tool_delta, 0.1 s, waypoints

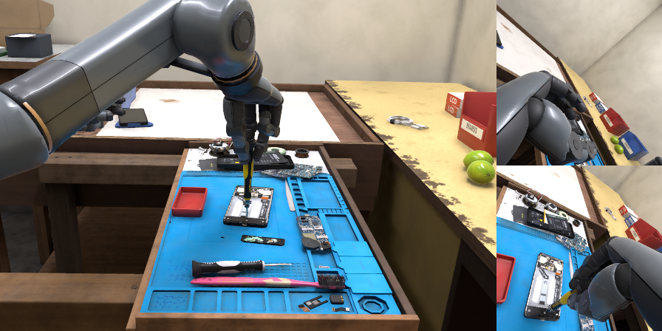R 7 228 657, 3 100 6, 46 -7 88, 4, tips 16 35 123, 24 56 124, 6 54 124, -14 43 56. L -221 193 742, 100 2 -6, -6 5 -100, 43, tips 17 -17 124, 26 -76 125, 6 -76 125, -13 -40 67. Camera 353, 1 36 93, 100 -3 0

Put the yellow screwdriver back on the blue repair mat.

R501501502498497542496t502510497i500494498m500496499r500500500 L500500500500500500499t500500500i500500500m500500500r500500500
